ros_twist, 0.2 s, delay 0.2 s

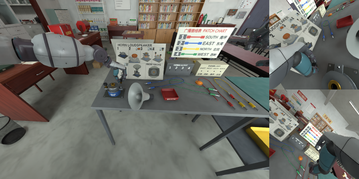R 662 -395 1144, 40 -13 -91, 91 12 39, 40, tips 22 17 145, 22 99 147, 9 54 93. L 818 204 862, 0 1 -100, -74 68 1, 14, tips 23 -41 153, 31 -75 154, 5 -75 154. Base. Camera 252 12 1273, 74 11 -66, 14 -99 0

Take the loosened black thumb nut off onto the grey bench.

right_twist: {linear: {x: 0.000, y: 0.000, z: 0.000}, angular: {x: 0.00, y: 0.00, z: 0.00}}
right_gripper: {position: 0.040}
right_thumb: {thumb_x: 0.000, thumb_y: 0.000, thumb_z: 0.000}
right_index: {index_x: 0.000, index_y: 0.000, index_z: 0.000}
right_middle: {middle_x: 0.000, middle_y: 0.000, middle_z: 0.000}
left_twist: {linear: {x: 0.002, y: 0.000, z: -0.041}, angular: {x: -0.01, y: -0.03, z: -0.14}}
left_gripper: {position: 0.000}
left_thumb: {thumb_x: 0.000, thumb_y: 0.000, thumb_z: 0.000}
left_index: {index_x: 0.000, index_y: 0.000, index_z: 0.000}
left_middle: {middle_x: 0.000, middle_y: 0.000, middle_z: 0.000}
cmd_vel: {linear: {x: 0.000, y: 0.000}, angular: {z: 0.00}}
